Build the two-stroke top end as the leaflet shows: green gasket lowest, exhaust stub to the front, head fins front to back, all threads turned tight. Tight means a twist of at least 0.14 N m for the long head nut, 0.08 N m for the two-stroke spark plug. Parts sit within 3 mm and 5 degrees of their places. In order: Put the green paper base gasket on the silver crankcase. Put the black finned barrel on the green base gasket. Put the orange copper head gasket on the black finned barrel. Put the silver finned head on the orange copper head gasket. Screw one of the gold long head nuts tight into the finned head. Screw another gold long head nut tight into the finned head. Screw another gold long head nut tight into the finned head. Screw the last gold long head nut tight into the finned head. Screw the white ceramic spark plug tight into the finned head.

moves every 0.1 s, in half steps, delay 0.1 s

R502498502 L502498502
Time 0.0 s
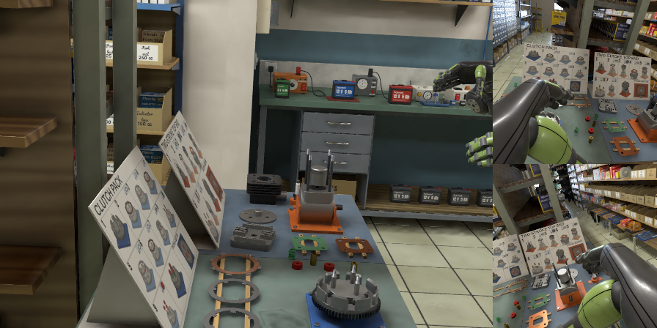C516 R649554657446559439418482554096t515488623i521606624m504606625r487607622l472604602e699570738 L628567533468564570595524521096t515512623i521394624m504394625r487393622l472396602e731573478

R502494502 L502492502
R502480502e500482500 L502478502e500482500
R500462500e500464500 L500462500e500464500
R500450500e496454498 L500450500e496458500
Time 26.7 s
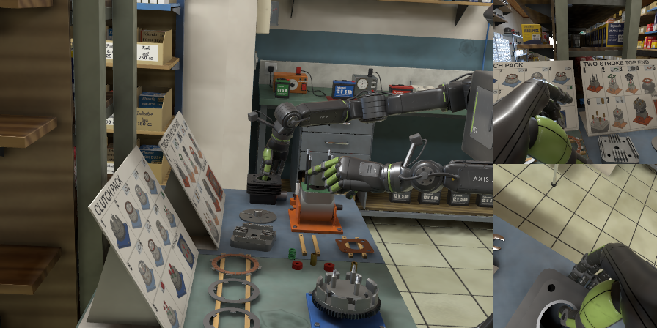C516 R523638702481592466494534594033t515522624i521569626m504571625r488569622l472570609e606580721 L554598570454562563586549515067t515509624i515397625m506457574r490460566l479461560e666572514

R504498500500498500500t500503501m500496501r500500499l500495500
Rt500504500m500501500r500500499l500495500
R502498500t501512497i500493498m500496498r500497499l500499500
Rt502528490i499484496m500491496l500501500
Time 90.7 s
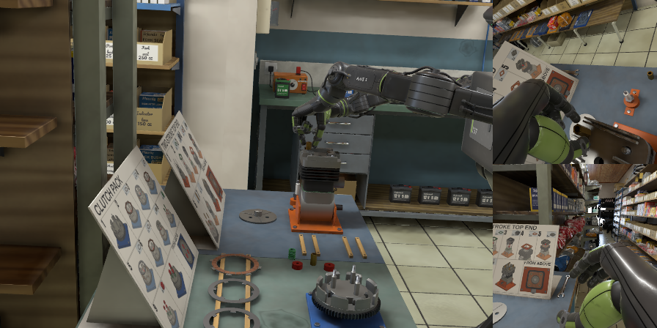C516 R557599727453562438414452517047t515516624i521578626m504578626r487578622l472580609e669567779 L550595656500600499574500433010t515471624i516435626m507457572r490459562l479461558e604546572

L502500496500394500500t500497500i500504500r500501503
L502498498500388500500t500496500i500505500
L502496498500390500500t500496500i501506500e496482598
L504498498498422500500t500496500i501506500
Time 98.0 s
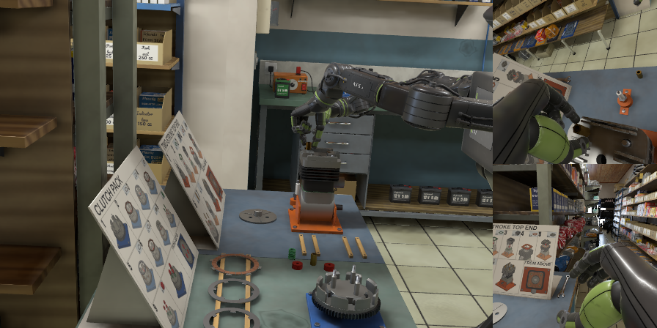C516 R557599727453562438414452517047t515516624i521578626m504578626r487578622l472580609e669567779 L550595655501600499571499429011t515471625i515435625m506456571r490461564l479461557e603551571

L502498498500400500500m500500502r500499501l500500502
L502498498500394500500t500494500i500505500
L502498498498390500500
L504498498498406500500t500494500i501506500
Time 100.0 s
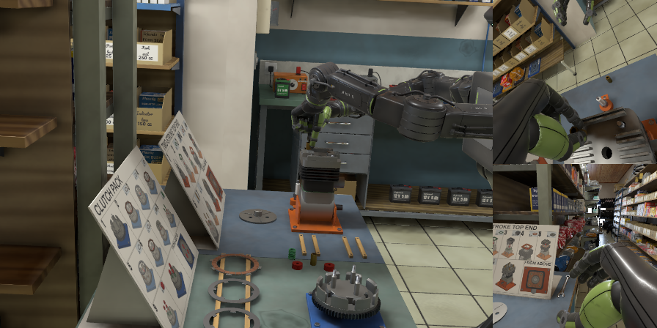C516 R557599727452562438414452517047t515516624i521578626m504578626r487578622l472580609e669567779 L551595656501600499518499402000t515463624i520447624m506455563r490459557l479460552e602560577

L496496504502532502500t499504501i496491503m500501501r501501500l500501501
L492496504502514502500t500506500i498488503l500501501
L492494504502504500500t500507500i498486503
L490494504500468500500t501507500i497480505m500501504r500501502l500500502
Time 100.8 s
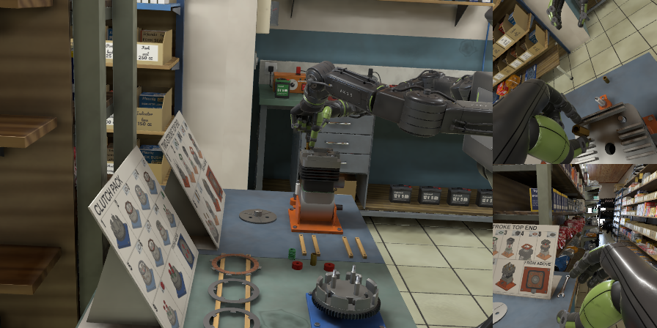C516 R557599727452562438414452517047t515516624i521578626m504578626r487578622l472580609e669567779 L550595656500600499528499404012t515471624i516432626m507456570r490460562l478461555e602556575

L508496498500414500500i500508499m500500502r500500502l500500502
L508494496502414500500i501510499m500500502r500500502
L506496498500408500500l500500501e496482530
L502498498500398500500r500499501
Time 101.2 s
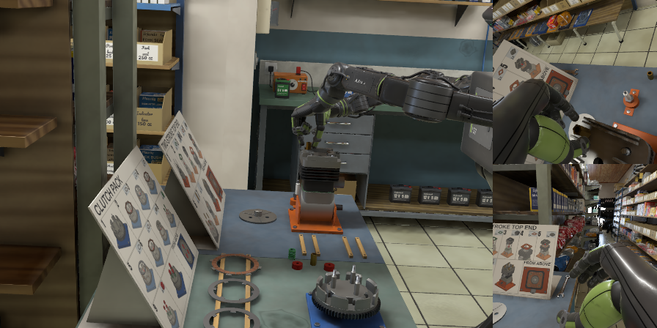C516 R557599727452562438414452517047t515516624i521578626m504578626r487578622l472580609e670567779 L550595656501600500580499440011t515471624i515433625m507457573r490460565l479461559e604547572

L500500500500410502500
L500498500500452502500
L502498498500486500500
hold
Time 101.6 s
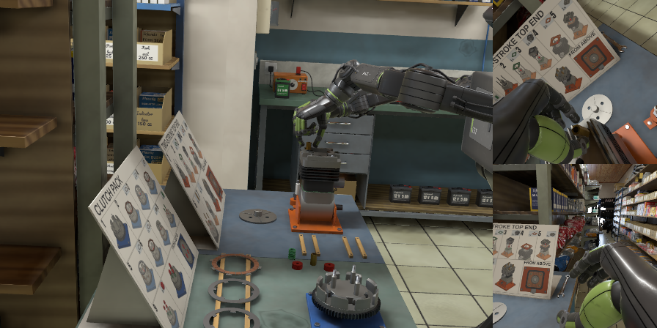C516 R556599727453562438414452517047t515516624i521578626m504578626r487578622l472580609e669567779 L550595656500600501600500493010t515471624i515435625m507457574r490460566l479461560e603545581

hold
hold
L502498500498540500500t500495500i500504500
L502496500498572500500
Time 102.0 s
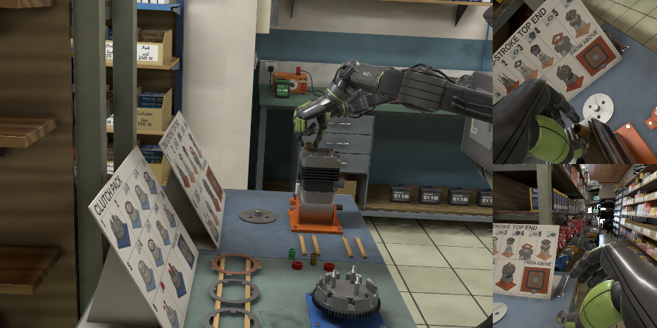C516 R557599726453562438414452517047t515516624i521578626m504578626r487578622l472580609e669567779 L550595655500600501600500494010t515471624i515435625m507457574r490460566l479461560e603545581

L502496494500552500500t500495500i501504500
L502498494500514500500t500495500i501504500
L502498498500496500500t500501500i501504500
L502496502500498500500i500502500
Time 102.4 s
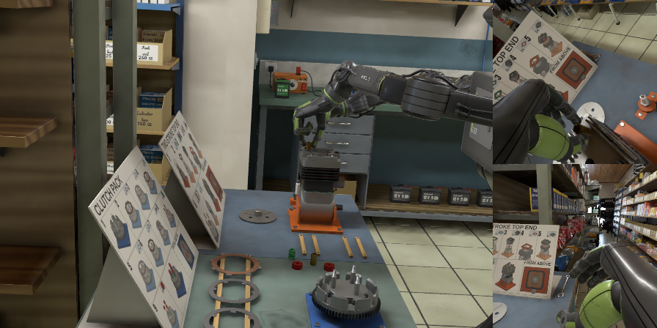C516 R557599726453562438414452517047t515516624i521578626m504578626r487578622l472580609e669567779 L550595655500600499592499461003t515466625i516440625m507457574r490460566l479461560e603548575

L502498500500530500500t501490497i501507498m500500499l500500499
L504498498502566500500t501481494i502515494m500500497r500500497l501500497
L504498494502582500500t502476491i503521491e502530476
L502498494502586500500m500500497r500500497l501499497
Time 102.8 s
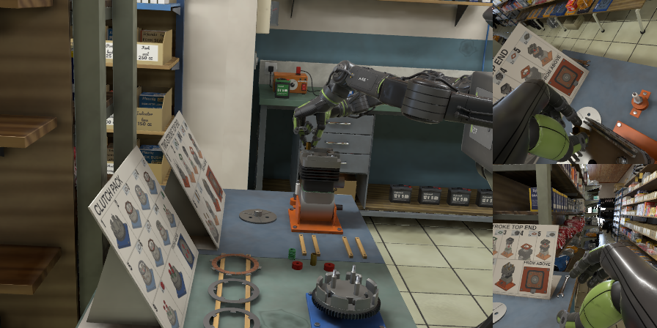C516 R557599727453562438414452517047t515516624i521578626m504578626r487578622l472580609e669567779 L550595656500600499582499442001t516465624i516442625m507456573r490460565l479461558e603551573

L500498496502588500500m500500497r500500497l501500497
L500496498502588500500i504521491m500500497l500500498
L502498498502588500500m500500497r500500497l500500498
L502498498502582500500t500483494i503516494
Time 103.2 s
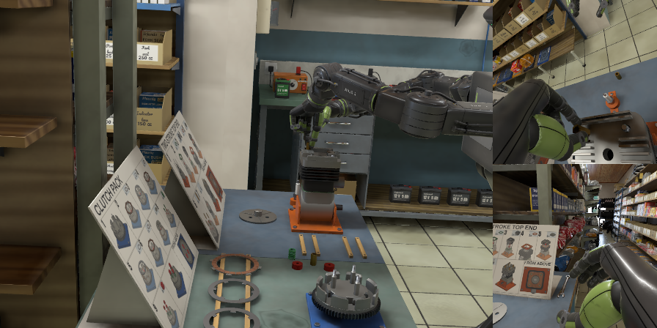C516 R557599727453562438414452517047t515516624i521578626m504578626r487578622l472580609e669567779 L550595656500600499538499408000t516464624i516442625m507456570r490460561l479461555e602558575

L502498498502556500500t500494498i501506498m500500501r500500501l501500500
L502498498500528500500t500501500i500499500l500500501
L502498498500512500500t500503500i499497500l500500501
L502496498500502500500t499505500i499495500
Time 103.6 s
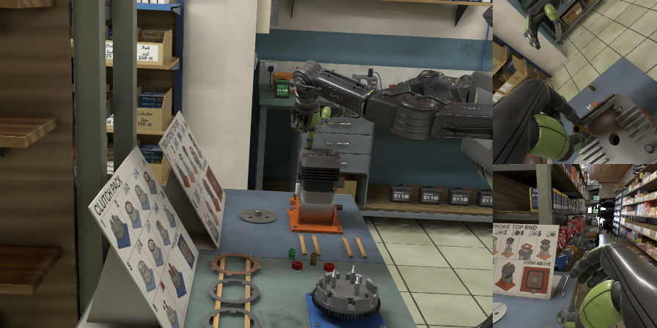C516 R557599727453562438414452517047t515516624i521578626m504578626r487578622l472580609e669567779 L550595656500600500489500401002t517465624i516441625m507456569r490460561l479460554e600561585

L502498498500466500500t498505500i499494500m500500502r500500502l500500502e504486466
L504498498498426500500i499497500m500501503l500501504
L506498496498408500500i500499500m500501503r500500502
L506496498500410500500m499500502r500500502e512458458
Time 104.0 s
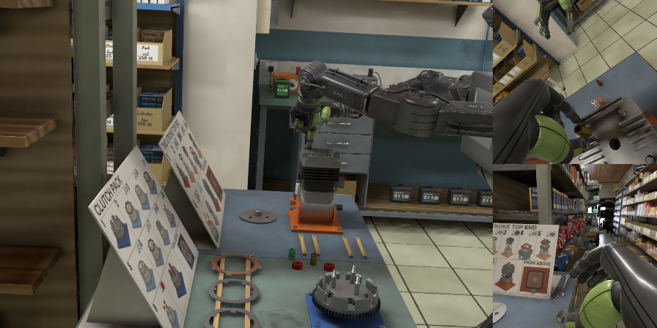C516 R556599727453562438414452517047t515516624i521578626m504578626r487578622l472580609e669567779 L549595656500600499505499400009t516470624i515435625m507456570r490460562l479461556e601558578

L504496498502414500500m499500502r500500502l500500501
L502498500500414500500r500500502
L502500500500414500500e500478514
L502498498500408500500e494492532
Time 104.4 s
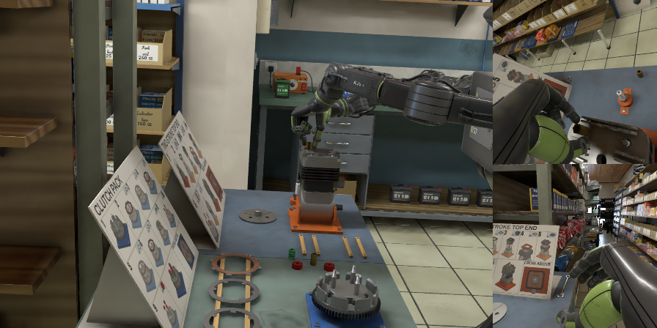C516 R557599727453562438414452517047t515516624i521578626m504578626r487578622l472580609e669567779 L550595655500600499571499429010t515471625i515435625m506457574r490460565l478461559e604549572

L502498498500400500500
L502496498500394500500t500494500i500504500
L502498498498390500500
L502498498498406500500t500495500i500505500
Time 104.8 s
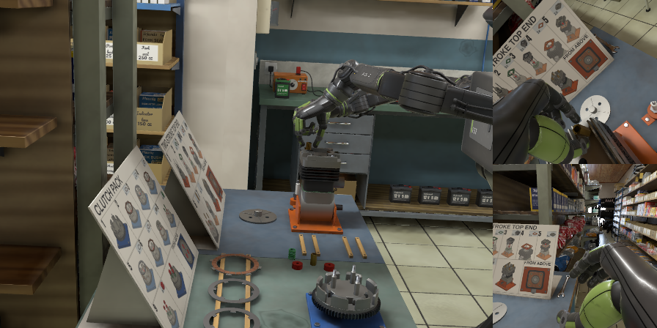C516 R557599727453562438414452517047t515516624i521578626m504578626r487578622l472580609e669567779 L550595656501600500600499493009t515470625i515436625m506457574r490460565l478461559e602546581

L504498498498446500500t500499500i501505500
L504498496498476500500t500501500i501505500
L504498496500488500500t500495498i500505498
L504500496500514498500t501486495i502512495m500499498r500499498l501499499
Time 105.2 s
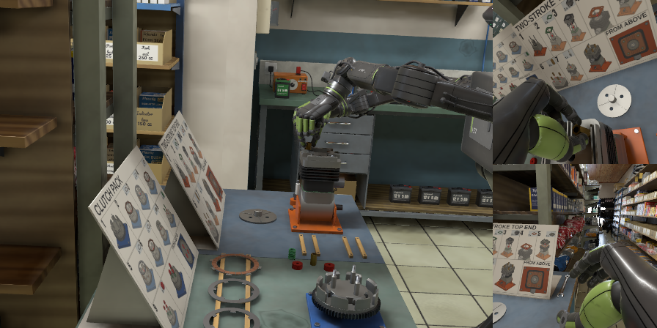C516 R557599727453562438414452517047t515516624i521578626m504578626r487578622l472580609e669567779 L550595656500600500592500538003t515467625i516440626m506457574r490460565l478461559e602545593

L504500498500560498500t502478492i503519492m500500497r500500497l501499497e500502452
L504498498500596500500t502478492i504521491m500500497
L504496496502610500500m500500497r500500497l500500498e506518414
L502496498502610500500m500500497r500500497l500500498e508522428
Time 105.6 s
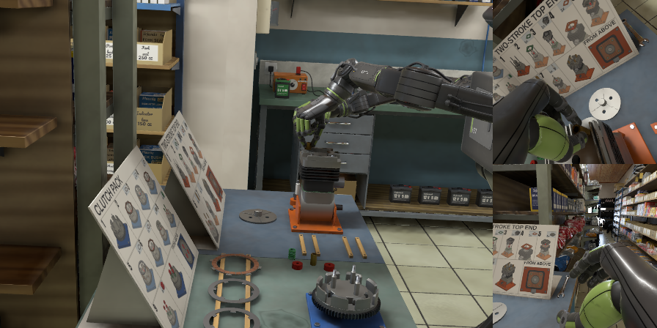C516 R557599727453562438414452517047t515516624i521578626m504578626r487578622l472580609e669567779 L550595656501600499600499502000t515464624i517442625m506457571r491460563l479460557e602546584

L502496500502600500500m500500497l500499498e506520452
L502496500502592500500t506480492i498520491m500500497r500500497l501499498
L502496500504588500500
L502496498504588500500t509479492m501500497r499499497l500499498
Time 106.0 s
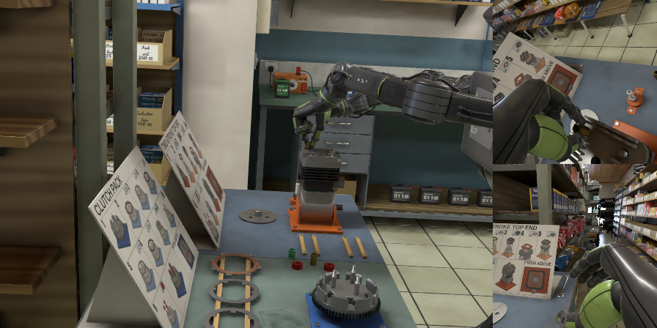C516 R557599727453562438414452517047t515516624i521578626m504578626r487578622l472580609e669567779 L550595656501600498574498433000t511463623i521444625m506456567r491460560l479460554e603550572

L502496498502588502500
L502496498502590502500t510479491m500500497l500500498
L502496498502590500500t507482494i499517493m500499499r500499499l500500499
L504496500502564500500t501493498i499506498m500500501r500499500
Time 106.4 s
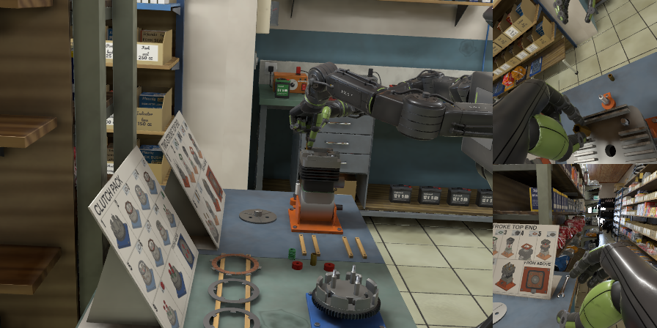C516 R556599727453562438414452517047t515516624i521578626m504578626r487578622l472580609e669567779 L550595656500600499519499402000t514464624i520443625m507456564r490459557l478459552e601559577

L504496500500532502500t497501500i501500500r500500501l500500501
L504496498500514502500t497502499i503497500
Lt498503499i502496500
L502498496498468500500t500504499i499494500m500500504r500500502l501501502
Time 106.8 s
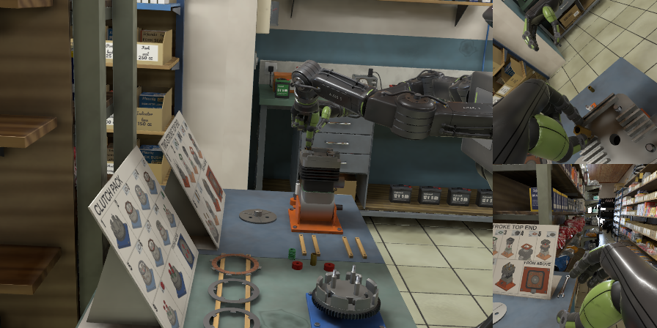C516 R557599727453562438414452517047t515516624i521578626m504578626r487578622l472580609e670567779 L550595656500600500487500401004t514468625i519441625m507456565r490459557l478459552e600560585

L500500496498428500500t501504500i497496500m500500506l501502503
L502500494498410500500t501502501i496498500m500500506r500501506l500501502e512478432
L504498496500410500500t501500501i497499500m500500505l500500502
L504496500500412502500r500500504l500500502
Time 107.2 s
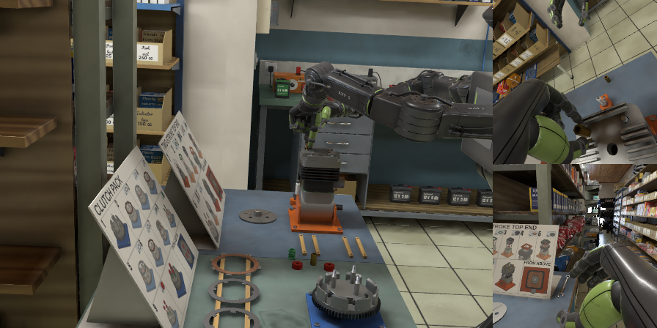C516 R556599727453562438414452517047t515516624i521578626m504578626r487578622l472580609e670567779 L550595656500600499520499402010t514471624i518436625m507457570r490459560l479460555e602559575

L504498500500414500500r500500502
L502498500500414500500r500500502l500500502e498488514
L502498498500410500500e490518532
L502498498500398500500l500500502
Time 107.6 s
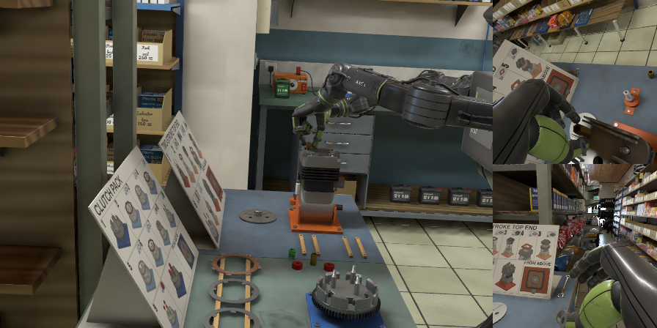C516 R557599727453562438414452517047t515516624i521578626m504578626r487578622l472580609e669567779 L550595656500600499580499440010t514471625i516435625m507457574r490460565l478460557e603552572

L500498498500410500500
L502496498500452502500l501500501
L504498498500486500500
hold
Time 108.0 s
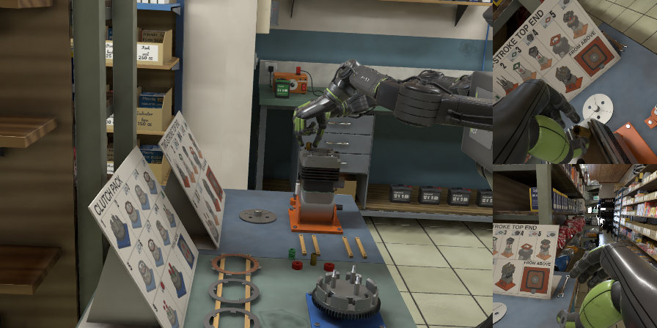C516 R557599727453562438414452517047t515516624i521578626m504578626r487578622l472580609e669567779 L550595656500600500600500491010t514471625i516435625m507457574r490460566l478461559e601553581

hold
hold
L502500498500460500500t501494500i500504500
L502500498500424500500
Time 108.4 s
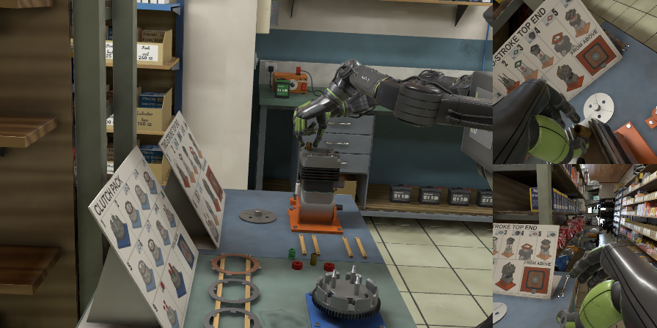C516 R557599727453562438414452517047t515516624i521578626m504578626r487578622l472580609e669567779 L550595656500600500600500494010t514471625i516435625m507457574r490460566l479460559e601553581

L504498500498438500500t500494500i500505500
L504496500498470500500t500499499i500505500
L502498496500488500500i500503500
L502498494500500500500t501491497i501508497r500500499
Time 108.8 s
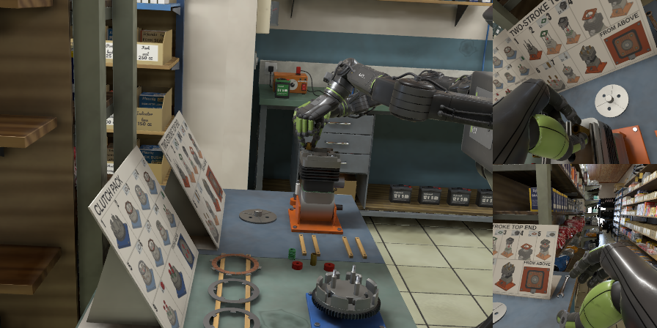C516 R557599727453562438414452517047t515516624i521578626m504578626r487578622l472580609e669567779 L550595656501600499595500531003t515466625i516439626m507457574r490460566l479460559e601552591

L502498496500540500500t502482494i503515494m500500497r500500497l500500498
L502498498502582500500t502476491i504520491e504506430
L504496496502604500500m500500497r500500497l501500497
L502496498502608502500m500500497r500500497
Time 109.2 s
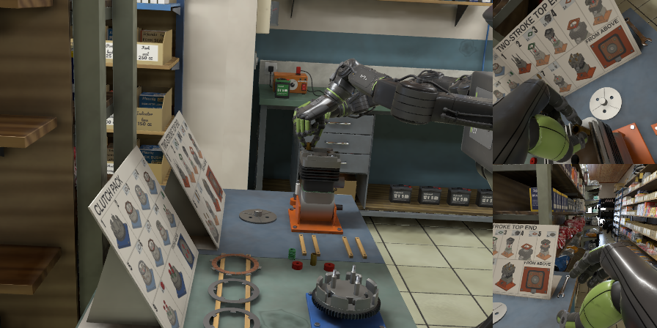C516 R557599727453562438414452517047t515516624i521578626m504578626r487578622l472580609e669567779 L550595656501600499599499515000t515465624i516442625m507456572r490460564l479460558e601553584

L502496498502604502500i501520491m500500497r500500497l501500498e508520448
L502496498502596500500t504478491m500500497r500500497l500500498
L502496500502592500500
L502496498504592500500t506478491m500500497r500499497l500500498
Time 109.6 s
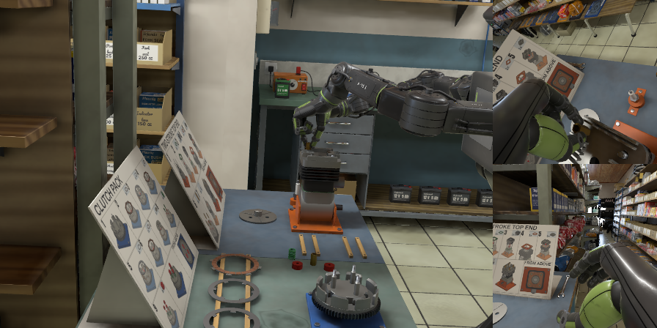C516 R557599727453562438414452517047t515516624i521578626m504578626r487578622l472580609e669567779 L550595655500600498582499442000t514463624i519442625m507456568r490460561l479460555e602557572

L502496498504592500500
L502496500502592500500m500500497l500499498e490512552
L504496500502590502500t504482494i500517493
L504496500502564502500t502493498i500506498m500500501l500500501
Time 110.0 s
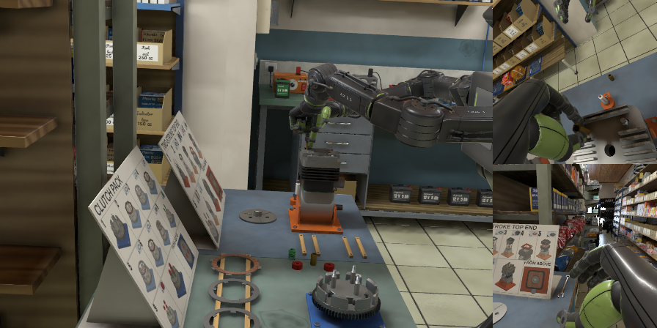C516 R556599727453562438414452517047t515516624i521578626m504578626r487578622l472580609e669567779 L550596655501600499519499402000t515464624i519442625m507456564r490459558l479460552e601562578

L504496500502532500500t499500500i501499500r500500501
L504496498500514500500t499502499i501497500
Lt499503499i501495500
L502498498498468502500e504486468
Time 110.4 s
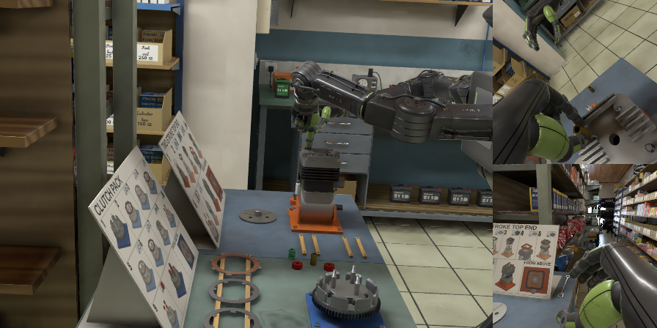C516 R556599727453562438414452517047t515516624i521578626m504578626r487578622l472580609e669567779 L550595656500600501489501401003t515467625i518441625m507456565r490459558l478460553e600562586

L502498498498428500500i500499500
L502498494500410500500
L504498496500410500500t500501500i499500500m500500501r500500501l500501501e512468452
L504498498500414500500m500500503r500500502l500500502
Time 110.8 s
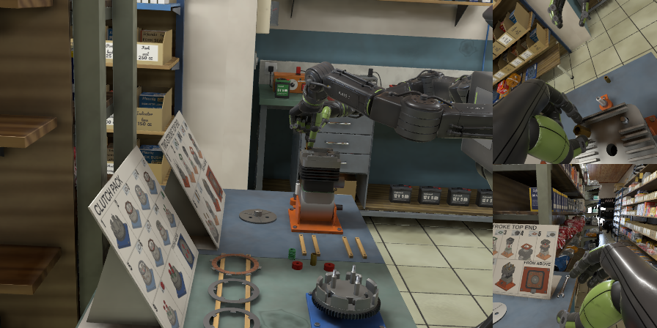C516 R557599727453562438414452517047t515516624i521578626m504578626r487578622l472580609e670567779 L550595656500600499521499402007t515469624i519437625m507456565r490459558l478460553e602559575

L502498500500414500500t500502501i498498501m500500506r500501504l500501504
L502500500500414500500m500500506r500501504e498490512
L502498498500408500500i498499500m499500505r500500504l501500503e490518532
L502498498500398500500r500500502l501500502
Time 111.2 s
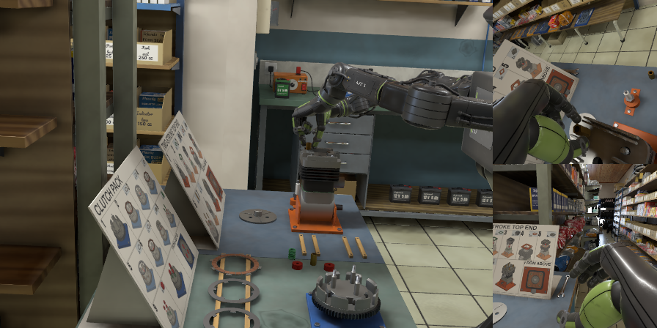C516 R557599727453562438414452517047t515516624i521578626m504578626r487578622l472580609e669567779 L550595656500600499575499434009t515471624i517436626m507457570r491460562l478461556e603553572

L502498498500390500500t501494500i500506500m500500502r499500503l500500502
L502496498498388500500i500505500m500500501l500500501
L504498498498406500500t500494500i500506500
L504498498498444500500t500500499i500506500
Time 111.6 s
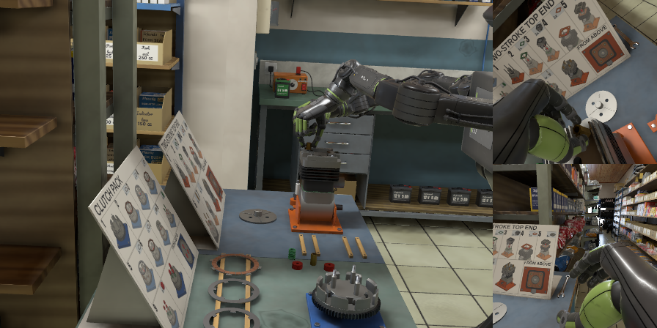C516 R557599727453562438414452517047t515516624i521578626m504578626r487578622l472580609e669567779 L550595656500600500599500514004t515467625i516440626m506457574r490460566l479461559e601552586

L502498496498476498500t500496499i500505499
L504498494500488498500t501488496i502513495m500500498r500499498l500500498
L504498496500514500500t503479493i504519491m500500497r500500497l501500497
L504498498500562500500t503477491i504521490m500500497e502500446
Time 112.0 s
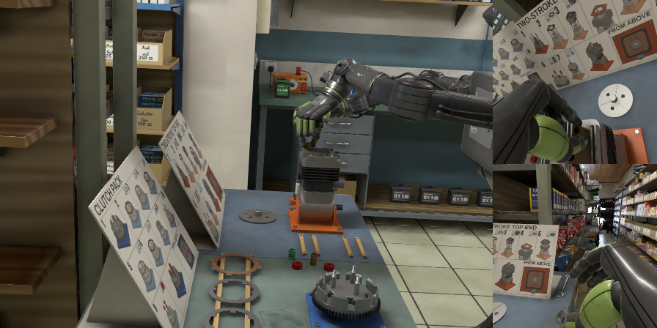C516 R556599727453562438414452517047t515516624i521578626m504578626r487578622l472580609e669567779 L550595656500600500592500540001t515466624i516442626m506457574r490460566l479461559e601552593

L504498498500598500500t502477491i503521490m500500497r500500497l501499497
L504498496502610500500t503477491i502521491m500500497r500500497
L502496498502608500500m500500497r500500497l500500498
L502496498502602500500t506478491i500521490m500500497r500500497l500500498e508516454
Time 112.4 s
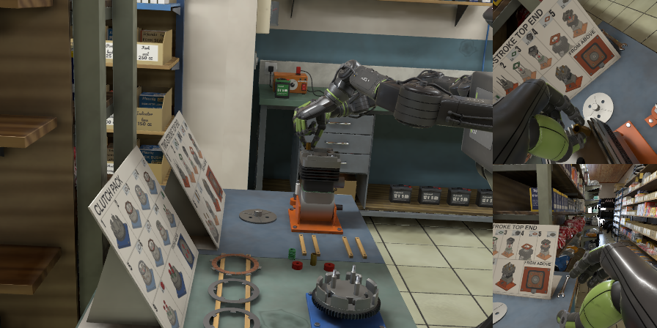C516 R557599727453562438414452517047t515516624i521578626m504578626r487578622l472580609e669567779 L550595656500600499598499481000t513464624i520443625m506456570r490460562l479460555e601554579

L502498496502596500500
L502496496504592500500m500500497r500499497l500499498
L502496498504590500500
L502496500502590500500t506479492i500522490m500500497l500499498
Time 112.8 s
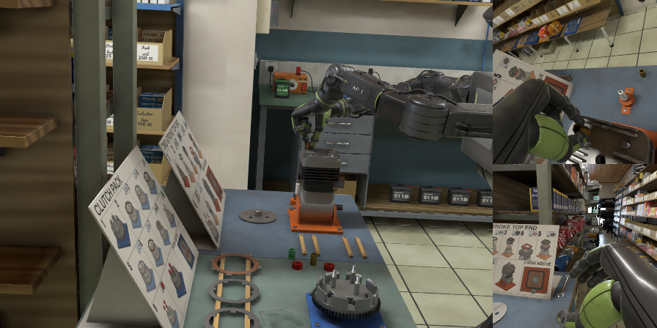C516 R557599727453562438414452517047t515516624i521578626m504578626r487578622l472580609e669567779 L550596655500600499567499426000t514464624i520443626m506456567r490460559l479460553e603559572

L504498500500592500500m500499498r500499499e488508556
L504498498502586502500t504484495i501516494
L502496498502556502500t499495498i503506498m500500501l500500501
L502498498500526500500t497500499i503499500r500501501
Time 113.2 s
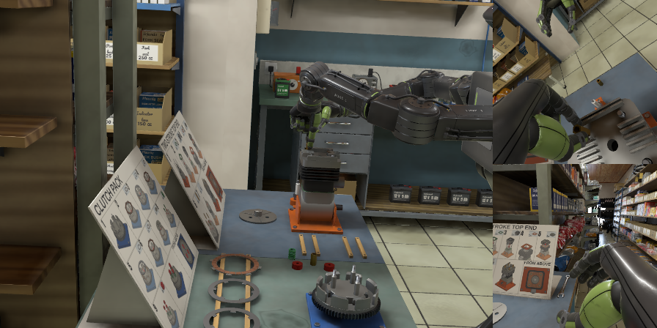C516 R557599727453562438414452517047t515516624i521578626m504578626r487578622l472580609e670567779 L550595656500600500500500400001t517465624i516443625m506456563r490459557l478459551e601562582

L504498496500512500500t497502499i502497500
L504496496500500500500t498504500i501495500m500500501
L502498498498460500500t499505500i499494500m500501505r500500503l501501503e504488462
L502498498498422500500t501503500i498496500m500500506r500501504l500501503
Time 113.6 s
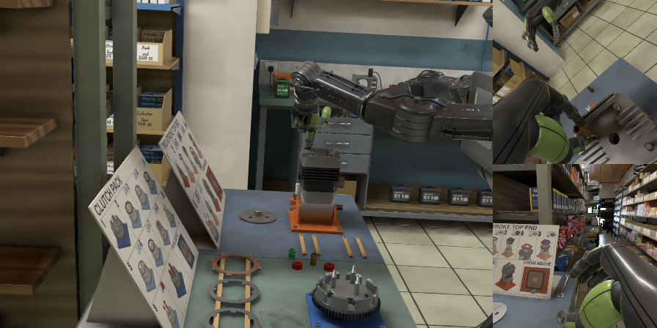C516 R557599727453562438414452517047t515516624i521578626m504578626r487578622l472580609e669567779 L550595656500600500488500401005t514468624i519439626m506456565r490460558l478459552e600562585

L504498494500410502500t501501500i497498500m500500506l500500503
L504498496500412502500m500500505r500499504l500500503e510464458
L502498498500414500500m500500502r500499504l500500502
L502498500500414500500i499500500m500500502l500500502e504468498
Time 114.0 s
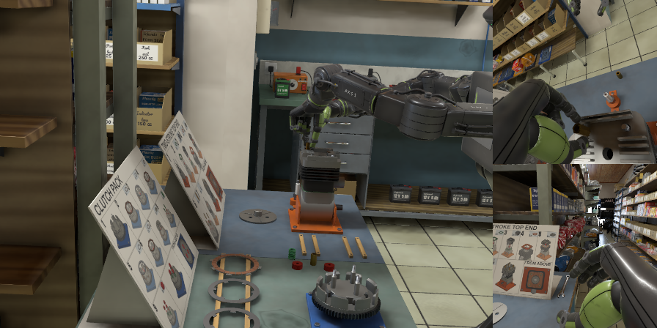C516 R557599726453562438414452517047t515516624i521578626m504578626r487578622l472580609e669567779 L550595655500600499547499412010t515471624i516435626m506457572r490460562l478460556e603557572

L502498500500414500500r500500502e496498516
L502498500500406500500l501501502e490518536
L502498498500396500500
L502498498500418500500
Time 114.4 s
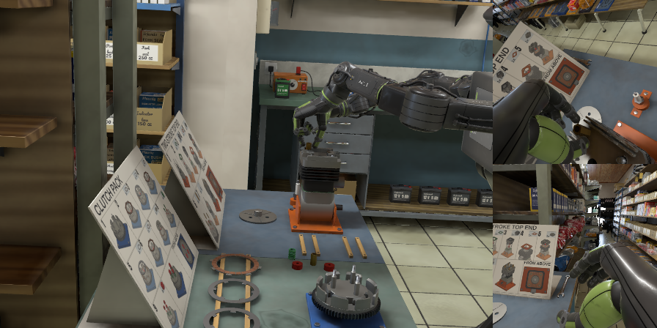C516 R557599727453562438414452517047t515516624i521578626m504578626r487578622l472580609e669567779 L550595656500600499591500458010t515471624i515435626m506457574r490460566l478460558e602554575

L502496498500460502500
hold
hold
hold
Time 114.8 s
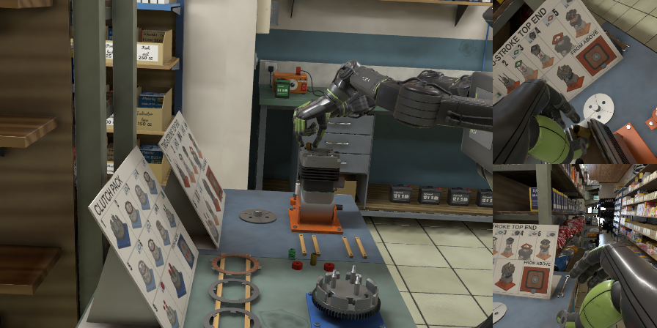C516 R557599727453562438414452517047t515516624i521578626m504578626r487578622l472580609e669567779 L550595656499600500600501494010t515471624i515435626m506457574r490460566l479461559e601553581

hold
L504498500500456498500t500496501i500505500
L504496500500418498500
L504496500498434500500t500496500i500506500
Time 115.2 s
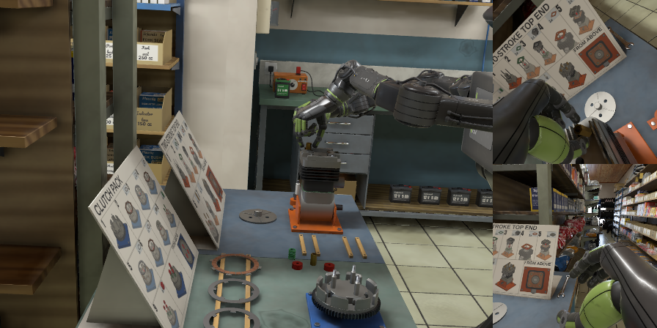C516 R557599726453562438414452517047t515516624i521578626m504578626r487578622l472580609e669567779 L550595655500600500600500506009t515470624i515436626m506457574r490460566l479461559e601553584

L502498498498468500500t500494500i500506500
L502498496500486500500t500494500i500501500
L504498496500498500500t500499499i500503499
L502498496500540500500t501491496i502512496m500500499r500500499l500500499e500500468
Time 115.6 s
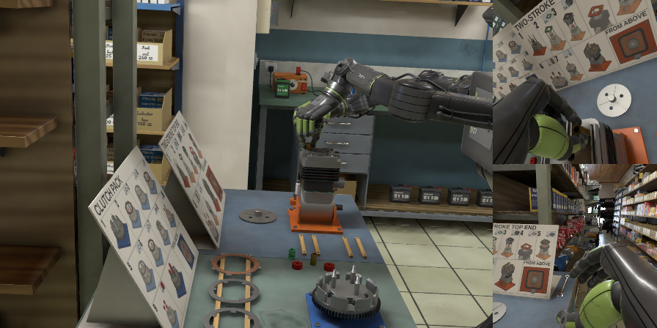C516 R557599727453562438414452517047t515516624i521578626m504578626r487578622l472580609e669567779 L550595656501600500593500538002t515466625i515440626m506457574r490460566l479461559e601553593

L502498496502586500500t502483493i504520492m500500497r500500497l500500497
L504498496502608500500t502477491i504524490l501500497e506512416
L504496498502610500500m500500497r500500497
L504496500502606500500m500500497r500500497l501499498e510518444
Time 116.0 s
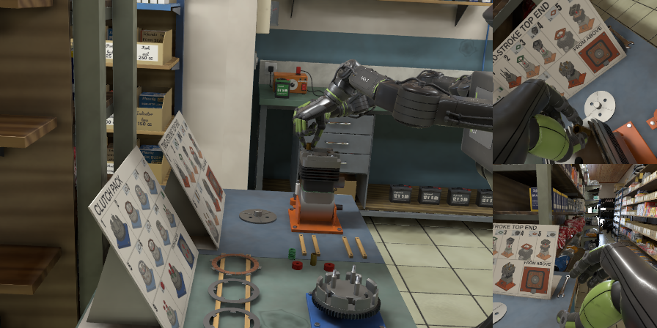C516 R556599727453562438414452517047t515516624i521578626m504578626r487578622l472580609e669567779 L550596656501600499599499488000t515465624i518443626m506457572r490460564l479461557e601554580

L504496500502598502500t504478492m500500497r500500497l500500498
L502496498502594502500t507478492i500522490m500500497r500500497l500500498
L502496498502592500500t508478491m500500497r500500497l500500498
L502496498502590500500
